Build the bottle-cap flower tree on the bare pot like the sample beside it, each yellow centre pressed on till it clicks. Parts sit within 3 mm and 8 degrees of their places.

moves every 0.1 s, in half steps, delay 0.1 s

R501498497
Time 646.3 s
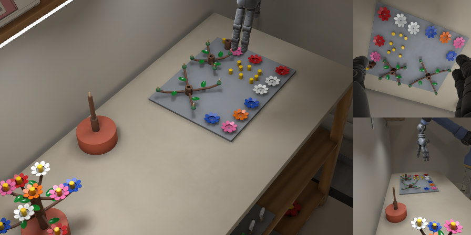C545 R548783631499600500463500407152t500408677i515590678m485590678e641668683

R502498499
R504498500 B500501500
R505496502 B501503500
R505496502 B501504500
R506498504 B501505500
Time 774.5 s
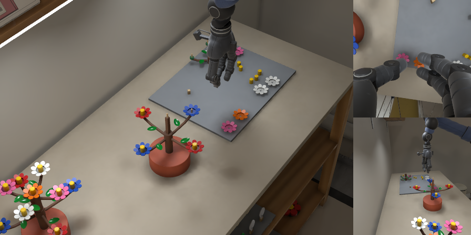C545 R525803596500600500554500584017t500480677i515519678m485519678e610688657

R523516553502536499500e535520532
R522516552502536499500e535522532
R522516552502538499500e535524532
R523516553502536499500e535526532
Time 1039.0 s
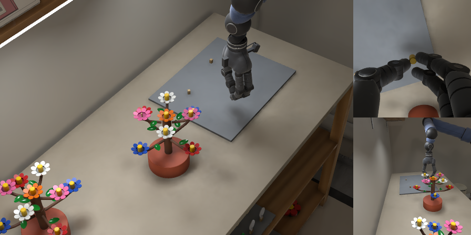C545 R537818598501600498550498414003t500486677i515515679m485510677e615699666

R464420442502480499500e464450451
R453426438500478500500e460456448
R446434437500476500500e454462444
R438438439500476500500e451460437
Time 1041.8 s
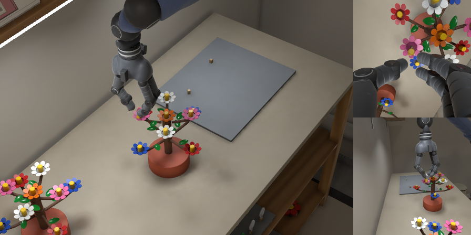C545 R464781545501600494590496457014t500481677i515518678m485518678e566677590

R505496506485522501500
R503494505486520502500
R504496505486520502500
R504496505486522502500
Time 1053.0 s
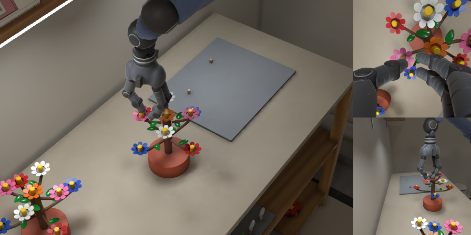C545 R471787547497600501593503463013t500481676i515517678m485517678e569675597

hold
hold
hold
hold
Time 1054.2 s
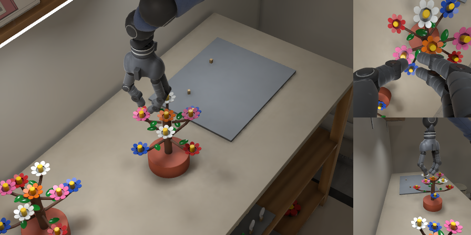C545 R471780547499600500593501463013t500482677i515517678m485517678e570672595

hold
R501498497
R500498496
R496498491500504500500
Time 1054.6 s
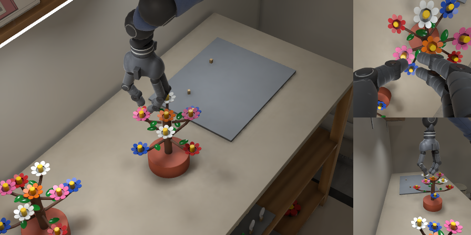C545 R471780547499600500593501463013t500482677i515517678m485517678e570672595

R489498485500510500500
R484500481500518500500
R484502479500526500500
R481502478500530500500
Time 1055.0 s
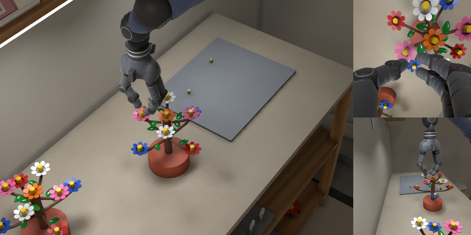C545 R468781544499600500589501454013t500482677i515517678m485517678e568674592

R484504479500528500500
R487508482500526500500
R489510485500524500500
R490510487500522500500e485516483
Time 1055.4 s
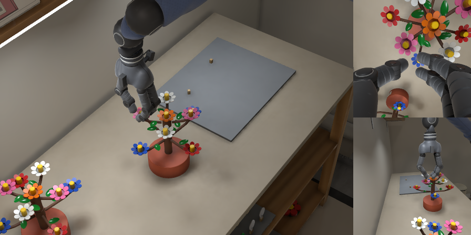C545 R464782541500600500577500436013t500482677i515517678m485517678e564678589

R492512488500520500500e490506478
R496514491501522502500e493502481
R497516493501522502500e491512491
R497518495500516500500e488520497
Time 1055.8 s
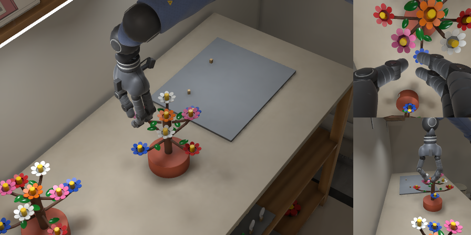C545 R462786539499600500565501424013t500481677i515517678m485517678e563679585

R498522496500510500500
R500518496500506500500
R502514495
R501510497
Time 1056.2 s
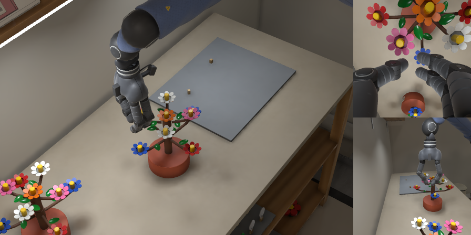C545 R462790539500600500560500420013t500481677i515517678m485517678e561682586

R501508497
hold
hold
hold
R504498500
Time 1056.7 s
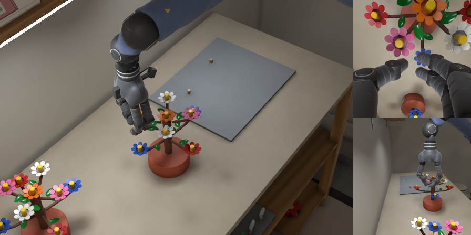C545 R461792539500600500560500420013t500481677i515517678m485517678e560683586

R507498501
R507498501
R506498499
hold
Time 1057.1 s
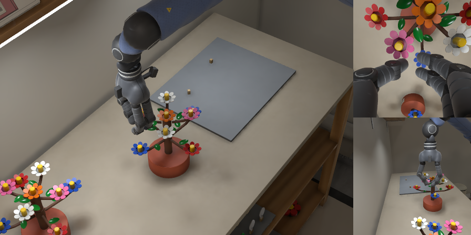C545 R463792539500600500560500420013t500481677i515517678m485517678e561683587

R505498496
R506498495
R506498495
R508498494
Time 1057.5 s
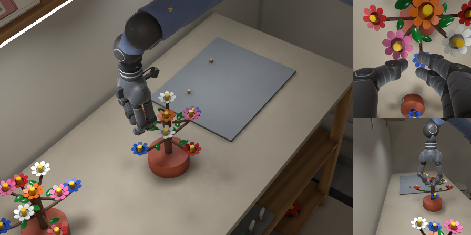C545 R463792539500600500560500420013t500481677i515517678m485517678e561683588

R508498494
R508498494
R507498492
R506498495
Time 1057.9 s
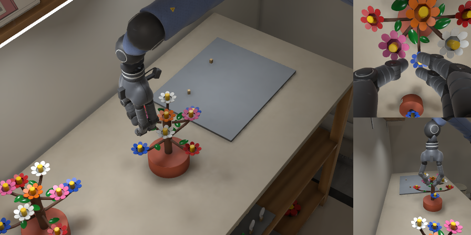C545 R465792538500600500560500420013t500482677i515517678m485517678e562683589

R505496496
hold
R503498496
hold
hold
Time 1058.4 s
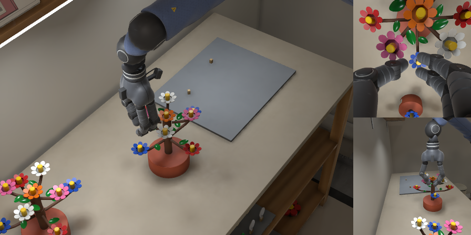C545 R465792537500600500560500420013t500482677i515517678m485517678e562683589

R500498496
R498496492
R499492489
R500486491t500496500i500504500m500504500
R501472493t500487500i500512500m500512500
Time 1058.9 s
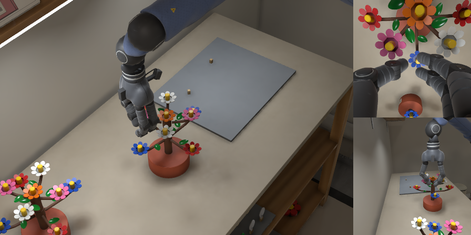C545 R465792536500600500560500420013t500482677i515517678m485517678e561683588

R504454494t500480500i500520500m500520500
R517432494t500475500i500524500m500524500
R531416496i500519500m500519500e534440488
R546410509i500511500e551422496
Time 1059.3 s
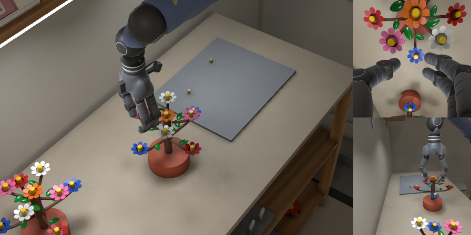C545 R466782536499600500560500420048t500463677i515535678m485534678e564677587

R557414522e554434517
R560424538e554450539
R561432551
R557442555
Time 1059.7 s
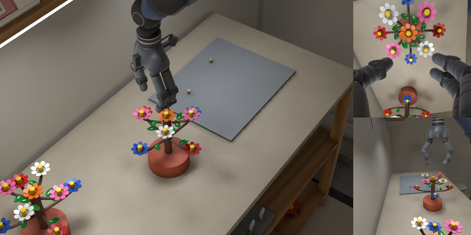C545 R478764540499600500560501420069t500453677i515545678m485545678e577662592

R549452552
R536464538
R522478523e524478504
R511490510e514482491
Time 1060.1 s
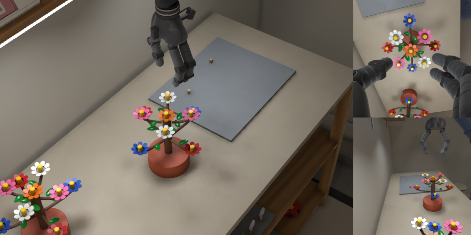C545 R488753552499600499560500420069t500453677i515545678m485545678e588655602

hold
hold
hold
hold
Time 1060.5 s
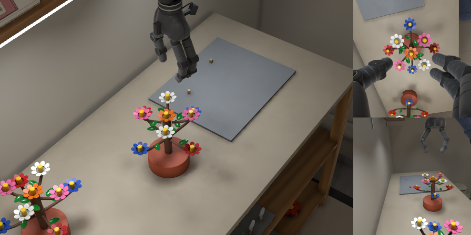C545 R490752553500600500560500420069t500453677i515545678m485546678e591652601

hold
hold
hold
hold
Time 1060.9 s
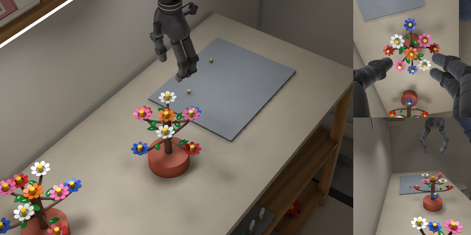C545 R490752553500600500560500420069t500453677i515545678m485546678e591652601

hold
hold
hold
hold
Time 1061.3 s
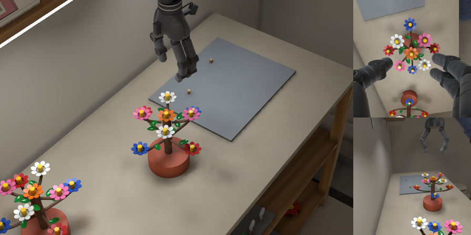C545 R490752553500600500560500420069t500453677i515545678m485546678e591652601

done
